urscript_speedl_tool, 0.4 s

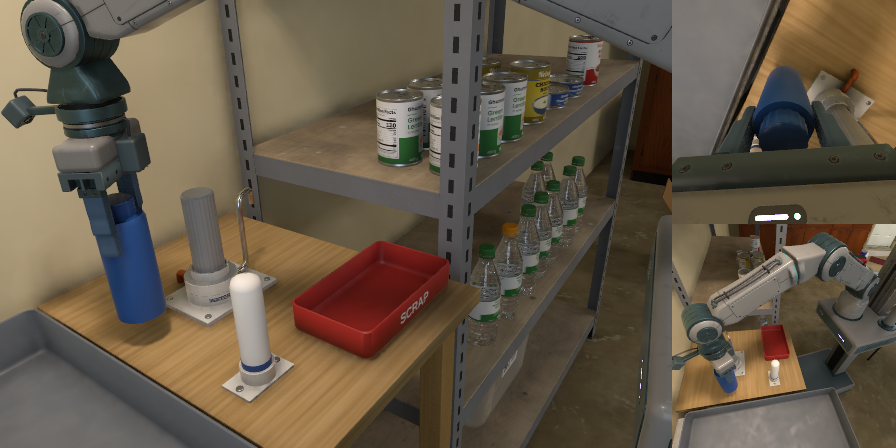R -262 272 577, 1 100 -1, 8 1 100, 59. Base. Camera 418, -2 43 90, 100 6 0

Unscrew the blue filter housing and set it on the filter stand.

speedl(in_tool([-0.001, 0.001, 0.085, 0.00, 0.00, 0.26]), a=5)
rq_move(142)
set_base([0.000, 0.000, 0.000])
